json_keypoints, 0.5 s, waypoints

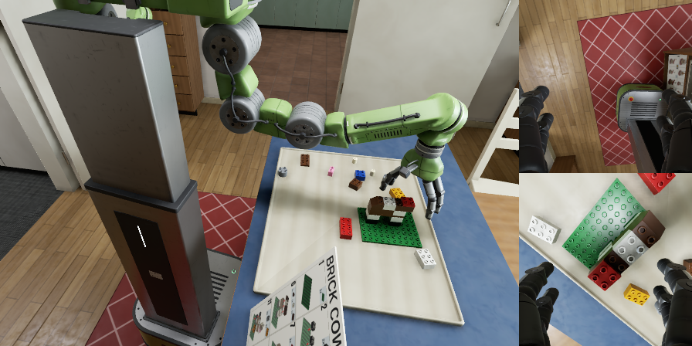R 97 -692 979, -2 -2 -100, 57 82 -3, 122, tips 18 -69 148, 18 69 148, -18 69 148, -18 -69 148. L 490 358 997, 0 0 -100, 0 -100 0, 126, tips 18 74 147, 18 -74 147, -18 -74 147, -18 74 147. Base. Camera -614 -493 1580, 72 23 -65, 32 -95 1
{"right": {"points": [99.1, -689.0, 1098.6, 56.7, -750.4, 980.7, 137.0, -633.3, 976.5], "thumb": [18.0, -68.8, 147.6], "index": [18.4, 69.3, 147.8], "middle": [-18.4, 69.3, 147.9], "ring": [-18.4, -69.1, 147.8]}, "left": {"points": [490.0, 357.4, 1117.2, 489.8, 284.5, 997.1, 489.8, 430.6, 997.3], "thumb": [18.4, 74.0, 146.6], "index": [18.4, -74.1, 146.5], "middle": [-18.4, -74.1, 146.5], "ring": [-18.4, 74.1, 146.5]}, "base": [0.0, 0.0, 0.000]}

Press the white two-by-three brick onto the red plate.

{"right": {"points": [94.1, -687.7, 1106.1, 54.7, -746.2, 987.7, 130.9, -634.2, 984.5], "thumb": [17.9, -62.4, 146.2], "index": [18.4, 65.4, 146.7], "middle": [-18.4, 65.5, 146.6], "ring": [-18.4, -64.8, 146.6]}, "left": {"points": [489.9, 357.6, 1117.2, 489.8, 284.6, 997.1, 489.8, 430.7, 997.2]}, "base": [0.2, 0.0, 0.000]}
